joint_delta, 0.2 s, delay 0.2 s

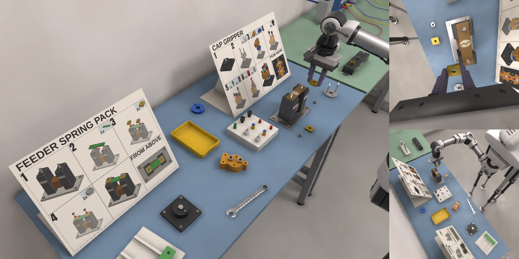R joints 89 110 -78 91 -70 101 -83, 633 -330 1046, 1 0 -100, 100 -1 1, 30. Torso joints 580. Base. Camera 305 697 1736, 48 -53 -69, -74 -67 0

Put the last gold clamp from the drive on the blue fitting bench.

R601449472645466440523470 B500500500
